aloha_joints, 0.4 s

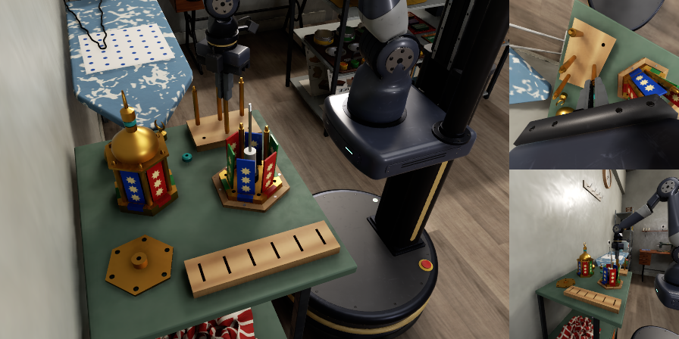R joints 9 23 98 0 59 -49, 445 -62 138, 0 0 -100, -65 76 0, 7. Torso joints 480. Base. Camera 671 752 683, -25 -68 -68, -94 34 0
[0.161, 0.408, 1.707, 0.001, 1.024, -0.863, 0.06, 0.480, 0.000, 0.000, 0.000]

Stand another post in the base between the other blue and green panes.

[0.087, 0.326, 1.603, 0.001, 1.209, -0.788, 0.00, 0.480, 0.000, 0.000, 0.000]
